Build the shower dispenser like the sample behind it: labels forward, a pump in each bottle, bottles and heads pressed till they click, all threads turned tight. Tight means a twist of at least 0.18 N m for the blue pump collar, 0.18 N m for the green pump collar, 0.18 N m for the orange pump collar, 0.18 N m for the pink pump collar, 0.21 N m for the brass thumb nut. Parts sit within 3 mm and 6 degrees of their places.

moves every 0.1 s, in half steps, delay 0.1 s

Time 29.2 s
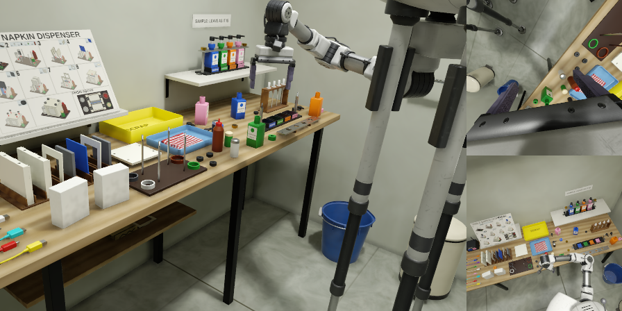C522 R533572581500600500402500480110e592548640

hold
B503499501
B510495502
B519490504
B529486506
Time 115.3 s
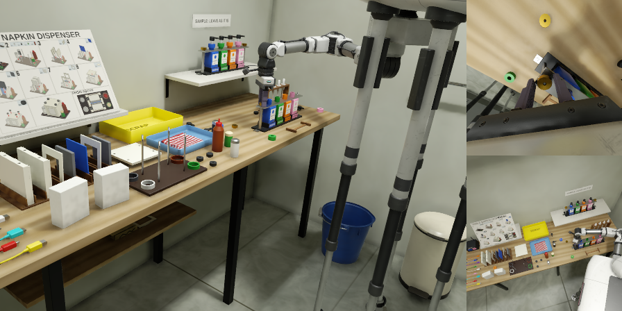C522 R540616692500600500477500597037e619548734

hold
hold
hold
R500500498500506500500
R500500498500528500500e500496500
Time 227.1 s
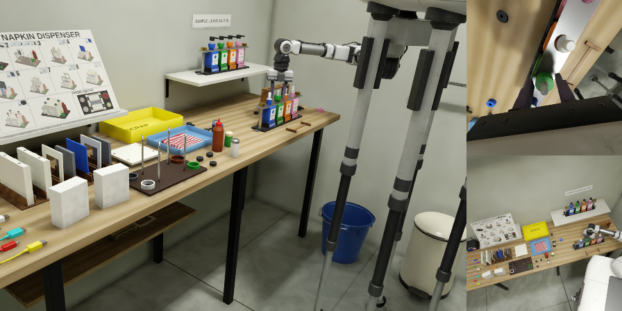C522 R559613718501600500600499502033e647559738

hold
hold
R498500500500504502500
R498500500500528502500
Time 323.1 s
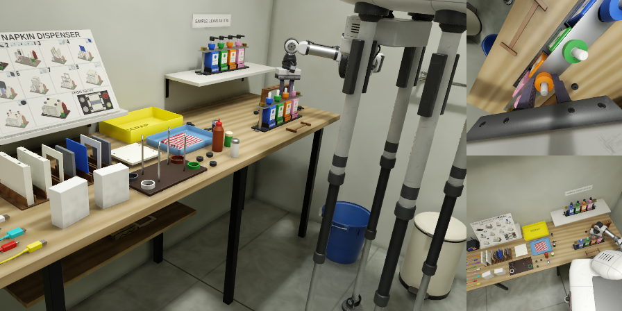C522 R570613732500600500400500492033e658562713

R502498498500622500500e502506498
R502498498500622500500
R502498498500618500500e498504500
R500498498500602500500
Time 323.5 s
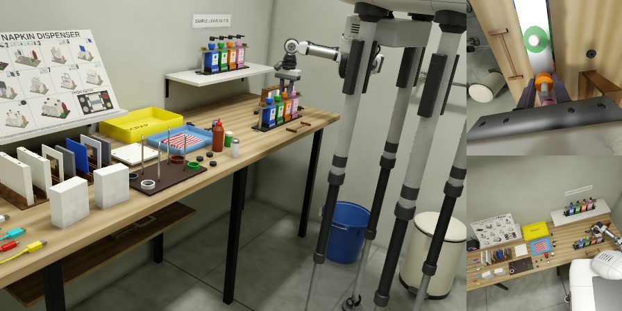C522 R570613732500600500423500563033e658563713

R500498498500580500500
R502498498500546500500e500496500
hold
hold
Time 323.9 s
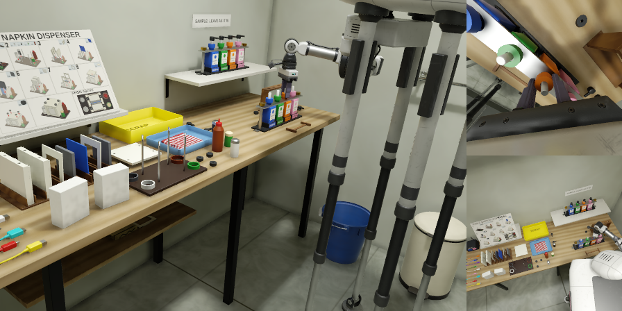C522 R570613732500600500469500595033e658564713

hold
R500498498500500500510
hold
hold
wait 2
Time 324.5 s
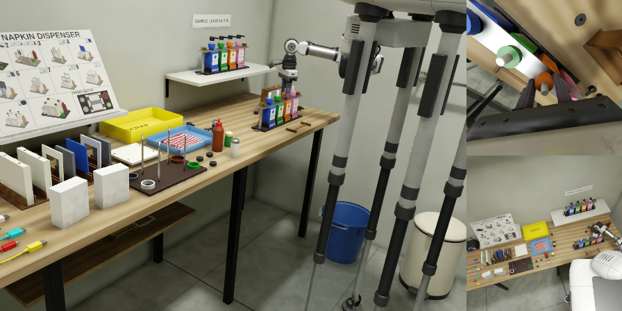C522 R570613732500600500470500595043e658563713

hold
R502500500500486500500
R500500500500458500500
R500500500500426500500
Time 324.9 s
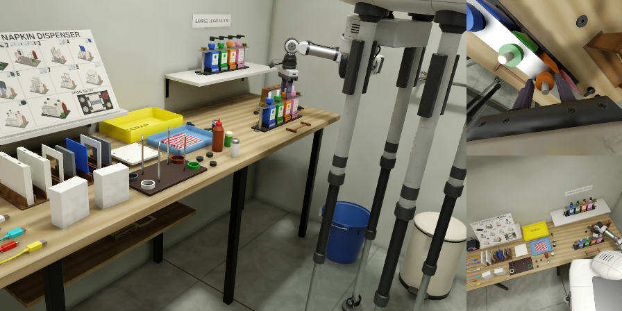C522 R570613732500600500457500590043e658564713

R500500500500400500500e500496500
R500500500500386500500
R500500500500382500500e502490500
R500500500500382500500
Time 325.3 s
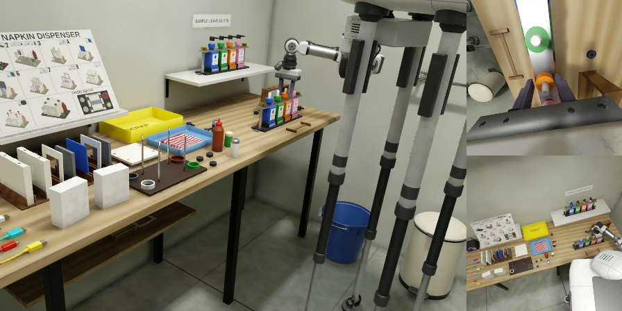C522 R570613732500600500410500544043e658563713

R500500500500380500500e502488500
R500500500500380500500
R500500500500382500500
R500500500500382500500e500496500
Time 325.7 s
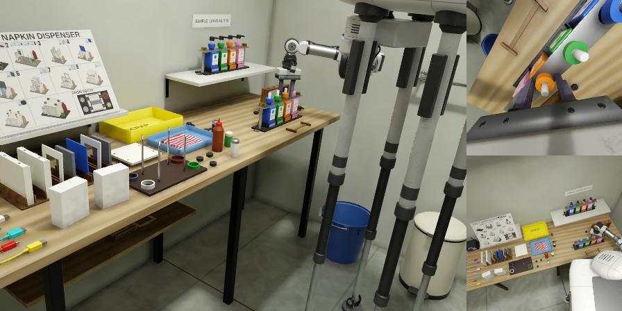C522 R570613732500600500413500451043e658562713

R500500500500380500500
R500500500500380500500e500494500
R500500500500380500500
R500500500500382500500e502492500
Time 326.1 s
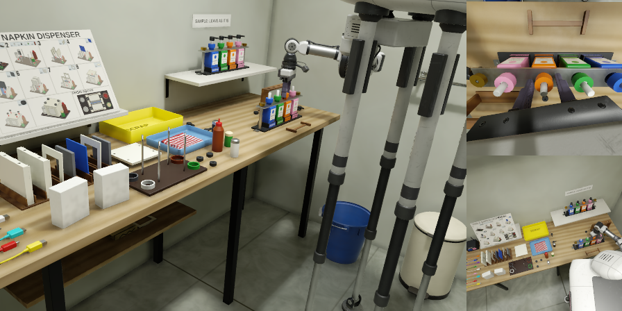C522 R570613732500600500481500402043e658561713

R500500500500382500500
R500500500500380500500e502494500
R498498500500380500500
R500500500502392500500e500492500
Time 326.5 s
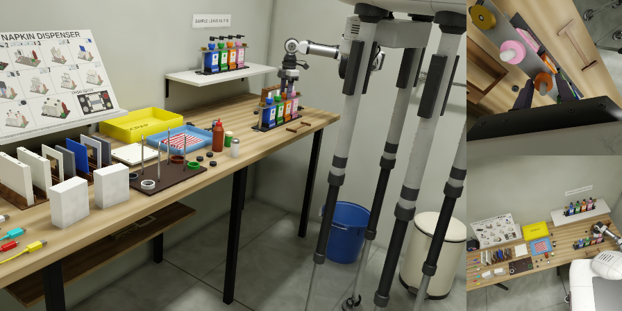C522 R570613732500600500563499422043e658560713

R500500500502410500500
R502500500500438500500
R500500500
R500500502500492500500
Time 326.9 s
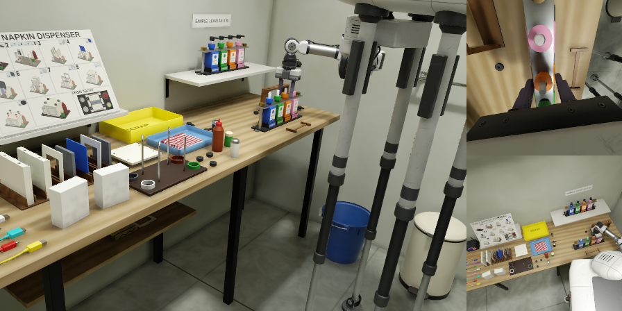C522 R570613732500600500591500458043e658559713

hold
R500500500
R500500500500502500460
R500500500500502500460
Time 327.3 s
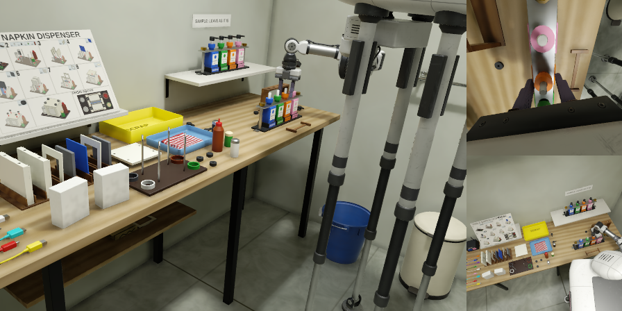C522 R570613732500600500591500459043e658559713

R500500500500500500460
R500500500500500500465
hold
hold
R502500498500516500500
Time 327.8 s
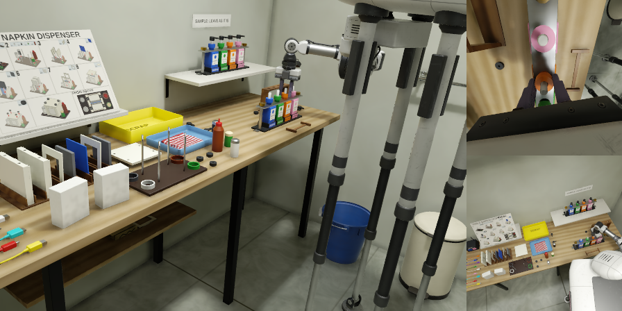C522 R570613732500600500591500459032e658559713

R502500498500544500500
R502500498500574500500e498500500
R502500498500600500500
R502500498500614500500e498502500
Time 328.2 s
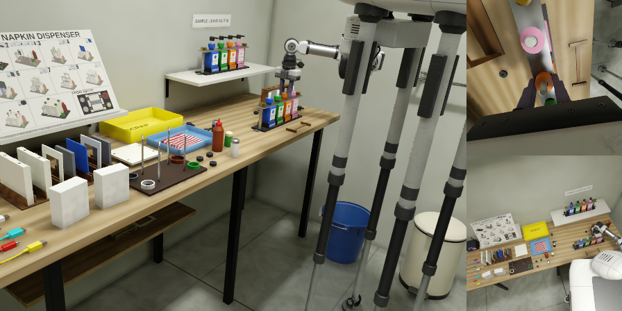C522 R570613732500600500576500434032e658560713

R502500498500620500500e500498500
R502500498500620500500
R502500498500620500500
R502500498500622500500e498506500
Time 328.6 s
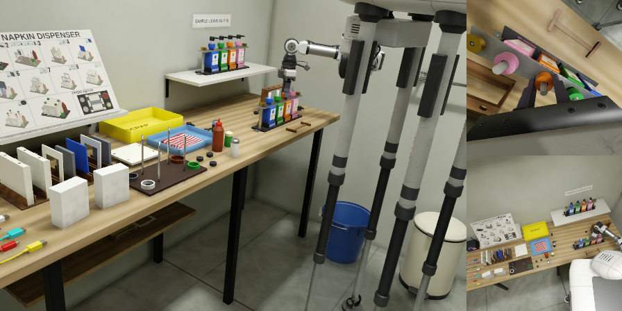C522 R570613732500600500491500400032e658561713

R502500498500622500500
R502500498500620500500e498504500
R502500498500620500500e504500499
R502500498500622500500
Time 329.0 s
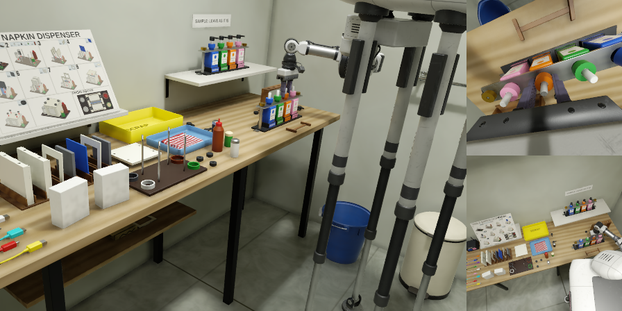C522 R570613732500600500418501442032e658561713

R502500498500622500500e504504499
R502500498500620500500
R502500498500620500500
R502500498500620502500e500506498
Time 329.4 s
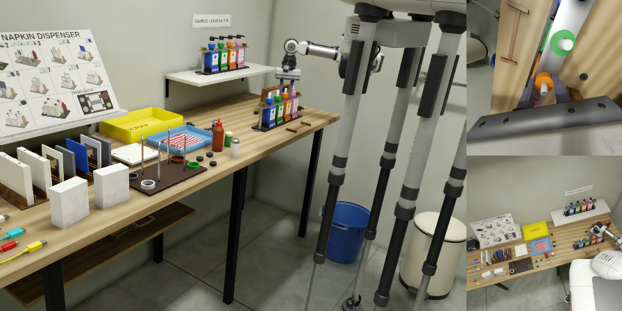C522 R570614732501600500401501514032e658562713

R502500498500622502500
R502500498500612500500
R502500498500596500500e502508498
R502500498500568500500
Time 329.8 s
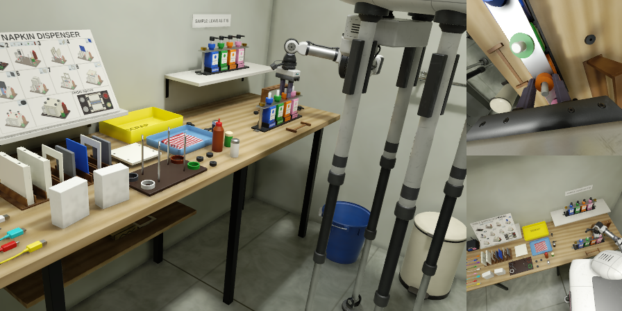C522 R570614732500600500443500582034e658564713

R502500498500534500500
hold
hold
R502500498498506500510
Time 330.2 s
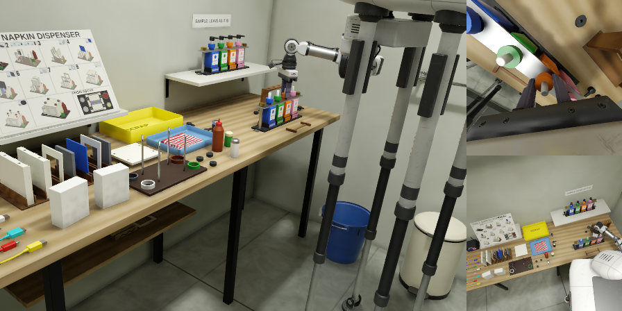C522 R570614732500600500468500595033e658565713

hold
hold
hold
R500500500500502500500
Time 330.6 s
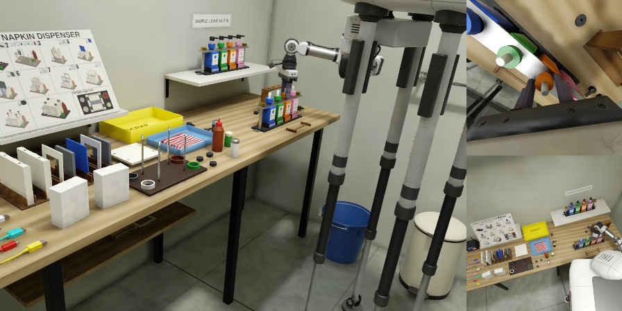C522 R570614732500600500470500595043e658565713

R500500500
hold
hold
R500482500
R500464500
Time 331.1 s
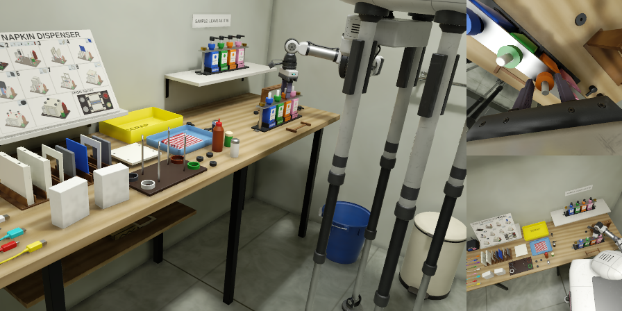C522 R570613732500600500470500596043e658565713

R500442500e499454504
R500432500
R500440500
R500462500e502450498
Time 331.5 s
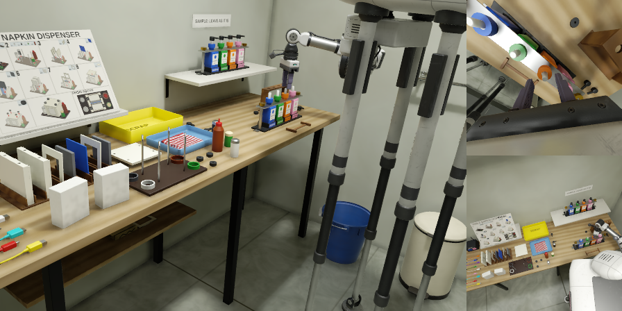C522 R570601732500600500470500596043e658557713

R500482500e500458498
Re502484498
hold
hold
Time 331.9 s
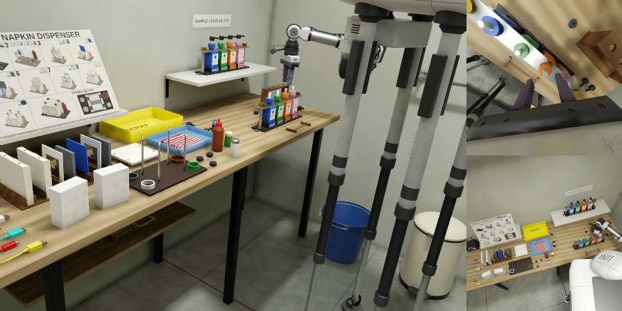C522 R570597732500600500471500596043e658551713

R508502515500486500493
R517502535500470500500
R528504558500452500500
R538506574500436500500
